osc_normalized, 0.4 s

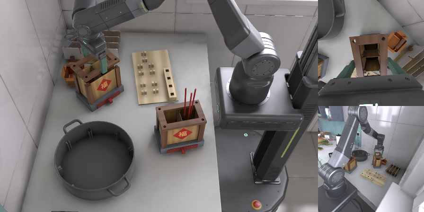R 629 -22 980, 0 0 -100, 70 -72 0, 94. Camera 393 872 1893, 0 -61 -79, -100 -2 1

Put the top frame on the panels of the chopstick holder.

[0.012, -0.011, -0.061, 0.000, 0.000, 0.000, -0.53]
